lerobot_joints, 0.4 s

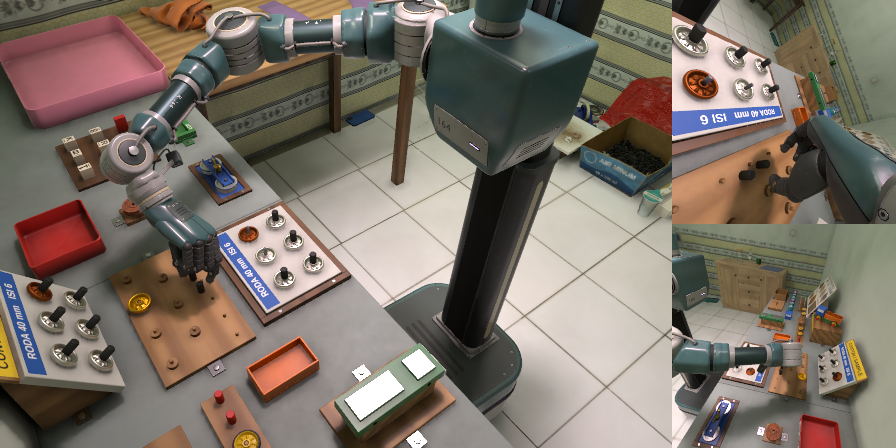R joints 85 40 -97 73 -45 70 65, 578 -92 61, 23 27 -94, -63 77 7, 21, tips 15 21 124, 15 72 126, 6 44 74, -10 40 66, -21 39 59. Torso joints 631. Base. Camera 680 523 765, -37 -59 -71, -84 54 0
{"j1.pos": 84.9, "j2.pos": 39.9, "j3.pos": -96.8, "j4.pos": 72.6, "j5.pos": -45.1, "j6.pos": 70.4, "j7.pos": 64.9, "grip.pos": 22, "thumb_x.pos": 14.7, "thumb_y.pos": 21.5, "thumb_z.pos": 124.3, "index_x.pos": 15.2, "index_y.pos": 71.9, "index_z.pos": 125.8, "middle_x.pos": 6.1, "middle_y.pos": 43.6, "middle_z.pos": 74.2, "ring_x.pos": -9.9, "ring_y.pos": 40.0, "ring_z.pos": 65.7, "little_x.pos": -21.1, "little_y.pos": 38.7, "little_z.pos": 59.3, "t1.pos": 630.6, "forward.pos": 0.0, "left.pos": 0.0, "turn_left.pos": 0.0}

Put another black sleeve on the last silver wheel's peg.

{"j1.pos": 83.7, "j2.pos": 39.8, "j3.pos": -96.7, "j4.pos": 72.1, "j5.pos": -45.2, "j6.pos": 69.7, "j7.pos": 63.8, "grip.pos": 17, "thumb_x.pos": 14.7, "thumb_y.pos": 25.5, "thumb_z.pos": 124.3, "index_x.pos": 15.2, "index_y.pos": 66.9, "index_z.pos": 125.8, "middle_x.pos": 6.1, "middle_y.pos": 43.8, "middle_z.pos": 74.4, "ring_x.pos": -9.9, "ring_y.pos": 40.0, "ring_z.pos": 65.7, "little_x.pos": -20.9, "little_y.pos": 38.6, "little_z.pos": 59.3, "t1.pos": 630.6, "forward.pos": 0.0, "left.pos": -0.1, "turn_left.pos": 0.0}
